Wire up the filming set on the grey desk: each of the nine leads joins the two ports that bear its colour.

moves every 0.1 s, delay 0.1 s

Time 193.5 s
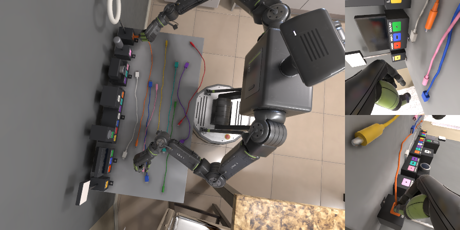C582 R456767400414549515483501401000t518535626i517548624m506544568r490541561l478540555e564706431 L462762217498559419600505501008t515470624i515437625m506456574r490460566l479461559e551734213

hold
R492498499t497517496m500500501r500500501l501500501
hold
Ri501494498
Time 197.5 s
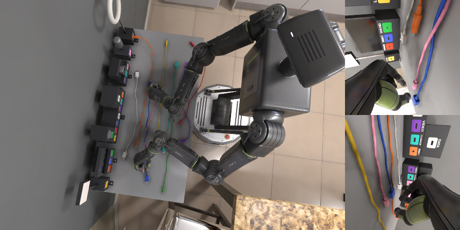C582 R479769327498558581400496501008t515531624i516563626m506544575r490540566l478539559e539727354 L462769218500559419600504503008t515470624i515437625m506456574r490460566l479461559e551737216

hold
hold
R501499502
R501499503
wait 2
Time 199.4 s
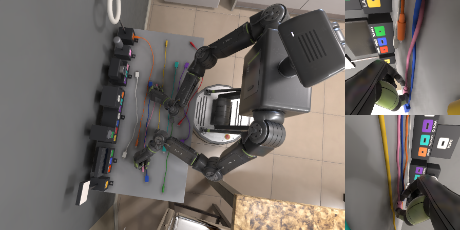C582 R479777327498558581400495501007t513531624i515562626m506544575r490540566l478539559e542729351 L460775219499559419600506503007t513469624i515438626m506456574r490460566l479461559e551739220

Rt502505500i501492499 L501502500i501506500
Rt502508499i501491499 Lt501496500i501507499
Ri501491499 Li501507499
Rt502502500i501493499 Lt501496500i501508499
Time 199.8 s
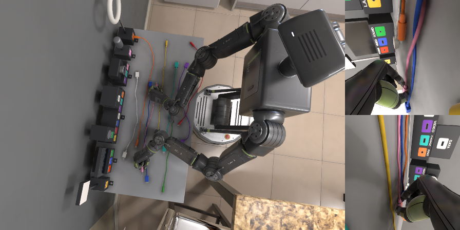C582 R479777327498558581400495501000t513536625i515559627m506544575r490540566l478539559e542729351 L460775219498559419600507503002t514465624i515441626m506456574r490460566l479461559e551739220

Rt502505498i502491497m500500499 Lt502498500i501505499
Rt502510497i502486495m500500497r500500497l501500497 Lt502494498i502509497m500500499r500500499l500499499
R502502502t503513496i503484494 L503502500t502490497i502513495m500500497r500500497l500500498
R502499502m500500497r500500497 L503498500t502489496i502515494l501500497
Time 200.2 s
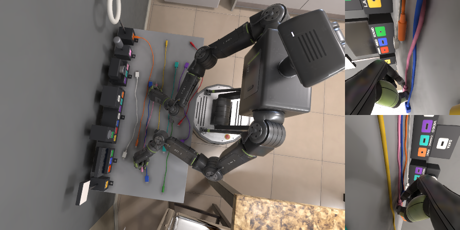C582 R479777328498558581400495501000t514537624i516559627m506544572r490540563l479539557e542729351 L460775219498559419600507503000t514464624i516442626m506456573r490460565l479461558e551739220

R502494502i503483494m500500497r500500497l501500498 L503493501t502489497i503515495m500500497r500500497l501500497
R502485500m500500497r500500497l501500498 L501485502m500500497r500500497
R502478498t502511497i502487496m500500497r500500497l500500498 L501479503t501491497i501509497m500500497r500500497l500500498
R502481498t501508498i501491497m500500497r500500497l500500498 L501480504t501494498i500506498m500500497r500500497l500500498e495494496
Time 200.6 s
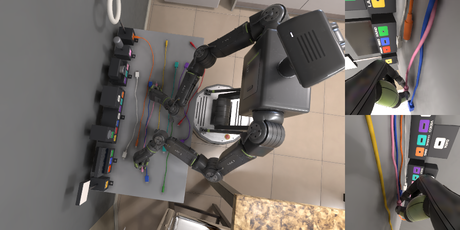C582 R479772327499558581400496501000t514536625i516557626m506544569r491540560l479539555e541728353 L460771220499559419600506503000t514465624i516443626m507456569r490460561l479461555e551738218

R501487499t501507498i501492498m500500497r499501498l500501498 L501486503m500500497r500499498l500499499
Rl500501499 L500493502
R501497500r499502500l500501500 Lm500500499r500498499l500499500
Rm500500501 L501498501
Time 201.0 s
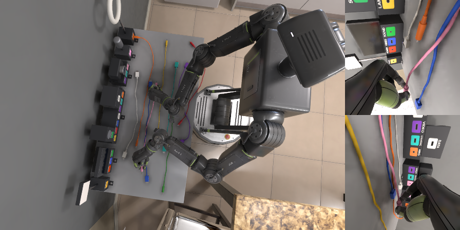C582 R479769326499558581400496502000t514535625i516557627m506544566r490541558l479540553e540727353 L460767220499559419600506503001t515466624i516443626m507456566r490458559l479460554e549737218

hold
R501498501
R501495504500498500500 L501496505500502500500
R500492506500497500500 L501493510500503500500
R501493506 L502487519500506500500
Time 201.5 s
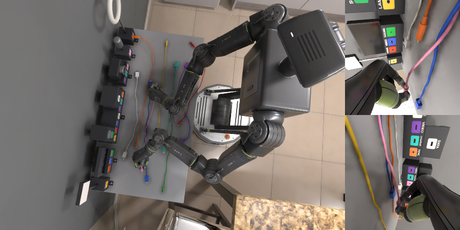C582 R479768327497558581400496500000t514535625i516557627m506544567r490541559l479541553e540727356 L460767221497559419600506501001t515466624i516443626m507456566r490458559l479460554e550737218

R501495504500499500500 L502482527499509500500
R501489510500495500500 L503481535499512500500
R500481518500490500500 L503483541500514499500
R499479525500487500500e493493545 L502486546500515499500
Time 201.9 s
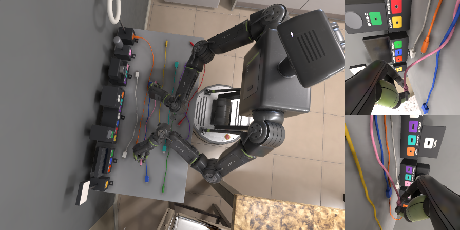C582 R479764330492558581400496494000t514535625i516557627m506544567r490541559l479541553e539727364 L460760234486558420599506487001t515466624i516443626m507456566r490458559l479460554e549737219

R498481528500485499500 L502489548500516500500
R499484530501484499500 L503490547500516500500
R499486530501483500500 L503490546500516499500e493500508
R499487530500483500500 L503490547500516499500e491499509
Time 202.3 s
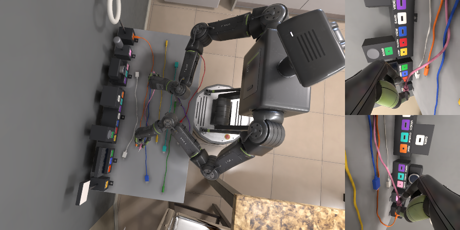C582 R477757342474558577404497471000t514535625i516557627m506544567r490541559l479541553e539723386 L461755254468558425593505464001t514466624i516443626m507456566r490458559l479460554e547738223

R499487530500484499500 L503490547500516499500
R499489529500484499500 L503492546500517499500
R498491529500484499500 L502493545501516500500
R498493530500484500500 L502494546501516500500
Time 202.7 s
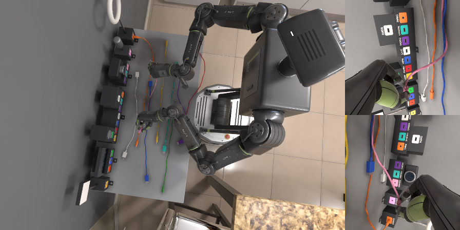C582 R476752354457558569415498448000t514535625i516557627m506544567r490541559l479541553e545717407 L461752274451558435581504442001t514466624i516443626m507456566r490458559l479460554e543739228

R499495530500484500500 L503496546500516499500
R499497529500484500500e524478539 L503496544500516499500
R498498529500484499500 L503498544500516500500
R498500528500485499500r500500501l500500501 L502499543500516500500
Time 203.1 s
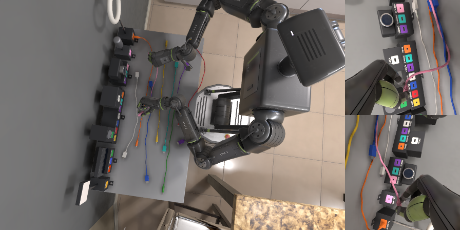C582 R474751367442558557430498429000t514535625i516557627m506544567r490541559l479541553e556708425 L462750294438558448565503424001t514466624i516443626m507456566r490458559l479460554e540739235

R498502527500485500500t502510497i502491497 L502500542500516500500e489497513
R498503527500484500500t501508497i501492497 L502501542501516500500e488496513
R498503527501484500500t501509497l501500500 L502501542501515499500t500492498m500500501r500500501
R498504527501485499500t501508498 L502502542500515499500t500493498
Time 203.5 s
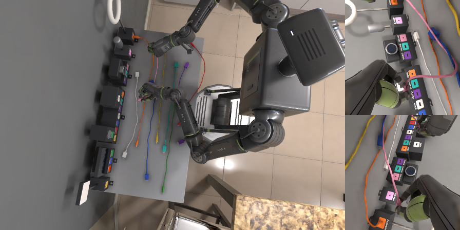C582 R473752378431558542448499415000t514536625i516557626m506544567r490541560l478541554e567701435 L463751314427558464546502411001t514466624i516443626m507456566r490458559l479460554e535738241

R498506527500485499500 L502503541500515500500
R497506527500484500500t501509498i501490497r500500499 L501504540501515500500t501492498i501507498r499500500
R497505526500484500500t501508498i501492498 L501504540501515500500t501491497i501508497m500500499r499500499l500500499
R498504523500486500500 L501504540500515500500t501492498i501507498
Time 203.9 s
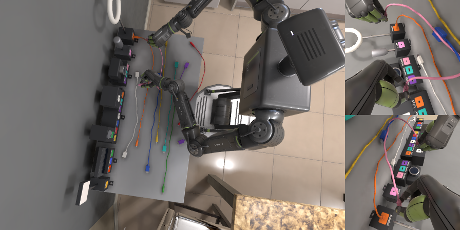C582 R471755390423559526468501405000t514536625i516557626m506544567r490541559l479541554e572692439 L463752333421558480525501403001t514465624i516443626m507456567r490458559l479460554e531736249

R498503520500488500500 L501503539500515500500t501491497i501508497m500500498r500500499
R499502514500491499500 L501503539501516499500t501490497i502510497r500499498l500499499
R500500508500495499500 L501503539501515499500t501489497i502511497m500499498
R501500503 L501503535500513500500t501488496i502512496m500499498r500499498l500499499
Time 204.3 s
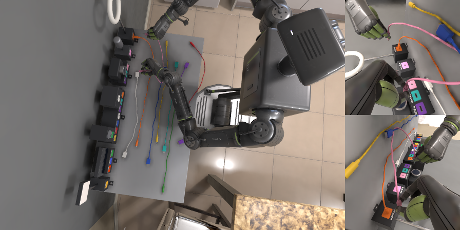C582 R470757398420559513484500401000t514536625i516558627m506544567r490541559l479541554e569685439 L463755352419559499502501400000t514465624i516443626m507456565r490458558l478459552e526732258

R501499500 L502502531500512500500t502487496
L501501522501509500500m500500499l500500499
L501500513501505500500
L501499505t502491497i501508497
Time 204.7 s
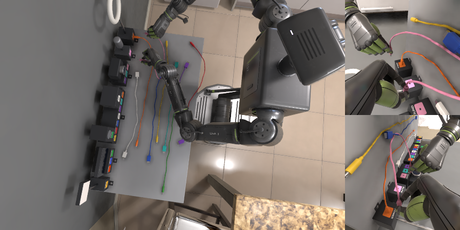C582 R470757399421559513484500401000t514536625i516558627m506544567r490541559l479541554e569685439 L464756364420559511487500401000t514465624i516443626m507455563r490457556l478458551e524728264

L501498501500501500500t502494498i501505498m500500501l501500501
L501499499m500501502r500501502
Lm500501502l501501502
R501499499 Lm500501502r500501502
